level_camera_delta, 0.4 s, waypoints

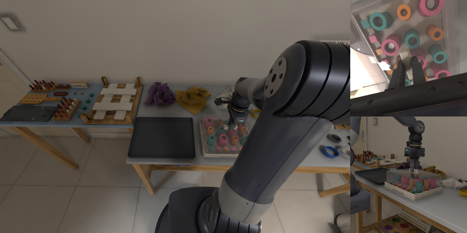R 264 555 401, 3 100 -4, 2 4 100, 15. Base. Head 0 50. Camera 1472, 0 77 64, 100 0 0

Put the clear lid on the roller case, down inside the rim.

R496505504500500500491 B500500500
